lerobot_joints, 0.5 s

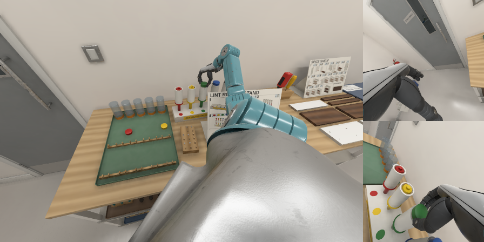R joints 14 56 53 67 48 -89 -37, 325 -737 236, 3 -2 -100, 97 -24 3, 34, tips 16 22 124, 21 72 125, 4 72 125. L joints 105 56 -50 98 78 -109 35, 458 335 529, 0 0 -100, -100 0 0, 96, tips 15 12 123, 21 -106 124, 4 -106 125. Torso joints 419. Base. Head -58 46. Camera 78 -67 617, 37 -59 -72, -85 -53 0
{"right_j1.pos": 14.3, "right_j2.pos": 55.9, "right_j3.pos": 52.6, "right_j4.pos": 67.1, "right_j5.pos": 48.0, "right_j6.pos": -88.7, "right_j7.pos": -37.3, "right_grip.pos": 36, "right_thumb_x.pos": 16.1, "right_thumb_y.pos": 22.4, "right_thumb_z.pos": 123.8, "right_index_x.pos": 21.4, "right_index_y.pos": 72.0, "right_index_z.pos": 125.1, "right_middle_x.pos": 4.4, "right_middle_y.pos": 71.7, "right_middle_z.pos": 124.9, "left_j1.pos": 104.5, "left_j2.pos": 55.8, "left_j3.pos": -50.2, "left_j4.pos": 97.7, "left_j5.pos": 77.8, "left_j6.pos": -109.4, "left_j7.pos": 34.8, "left_grip.pos": 100, "left_thumb_x.pos": 15.1, "left_thumb_y.pos": 12.0, "left_thumb_z.pos": 123.1, "left_index_x.pos": 21.2, "left_index_y.pos": -105.7, "left_index_z.pos": 124.2, "left_middle_x.pos": 4.1, "left_middle_y.pos": -106.2, "left_middle_z.pos": 125.3, "t1.pos": 418.9, "forward.pos": 0.0, "left.pos": 0.0, "turn_left.pos": 0.0, "pan.pos": -58.1, "tilt.pos": 45.8}

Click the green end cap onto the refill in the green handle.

{"right_j1.pos": 14.0, "right_j2.pos": 54.7, "right_j3.pos": 52.3, "right_j4.pos": 65.2, "right_j5.pos": 47.7, "right_j6.pos": -86.7, "right_j7.pos": -38.8, "right_grip.pos": 20, "right_thumb_x.pos": 18.1, "right_thumb_y.pos": 53.4, "right_thumb_z.pos": 113.8, "right_index_x.pos": 20.4, "right_index_y.pos": 49.5, "right_index_z.pos": 118.2, "right_middle_x.pos": 4.6, "right_middle_y.pos": 62.1, "right_middle_z.pos": 122.3, "left_j1.pos": 104.8, "left_j2.pos": 55.2, "left_j3.pos": -50.3, "left_j4.pos": 97.5, "left_j5.pos": 77.6, "left_j6.pos": -109.6, "left_j7.pos": 35.1, "left_grip.pos": 100, "left_thumb_x.pos": 15.1, "left_thumb_y.pos": 12.0, "left_thumb_z.pos": 123.1, "left_index_x.pos": 21.2, "left_index_y.pos": -105.7, "left_index_z.pos": 124.2, "left_middle_x.pos": 4.1, "left_middle_y.pos": -106.2, "left_middle_z.pos": 125.3, "t1.pos": 418.4, "forward.pos": 0.0, "left.pos": 0.0, "turn_left.pos": 0.0, "pan.pos": -58.1, "tilt.pos": 45.8}
